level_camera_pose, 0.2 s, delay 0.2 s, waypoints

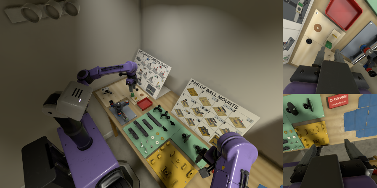R 261 583 152, 0 100 0, 61 0 -79, 94. L -86 709 780, -1 100 -1, -46 -1 -89, 35. Base. Camera 811, -1 70 71, 100 2 0
R565646288500600500561500421094 L479677445499600499454499411035 B500500500

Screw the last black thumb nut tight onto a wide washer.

L486687468500600500484500401035 B500500501
